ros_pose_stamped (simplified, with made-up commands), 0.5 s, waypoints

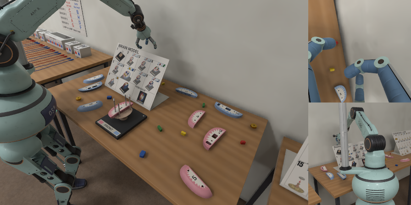R 606 458 259, 33 53 -78, 90 7 43, 73, tips 0 -54 144, -15 -9 114, -53 31 147. Base. Camera 471 -701 598, 14 80 -58, 99 -14 4
pose: {position: {x: 0.6061, y: 0.4580, z: 0.2585}, orientation: {x: -0.597, y: -0.729, z: -0.331, w: 0.043}}
gripper: {position: 0.0731}
thumb: {thumb_x: 0.0000, thumb_y: -0.0541, thumb_z: 0.1439}
index: {index_x: -0.0154, index_y: -0.0093, index_z: 0.1143}
middle: {middle_x: -0.0534, middle_y: 0.0307, middle_z: 0.1469}
base: {forward: 0.0000, left: 0.0000, turn_left: 0.000}

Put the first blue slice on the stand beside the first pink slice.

pose: {position: {x: 0.6355, y: 0.4403, z: 0.2231}, orientation: {x: -0.634, y: -0.672, z: -0.368, w: 0.109}}
gripper: {position: 0.0713}
thumb: {thumb_x: 0.0000, thumb_y: -0.0511, thumb_z: 0.1424}
index: {index_x: -0.0158, index_y: -0.0093, index_z: 0.1150}
middle: {middle_x: -0.0536, middle_y: 0.0308, middle_z: 0.1468}
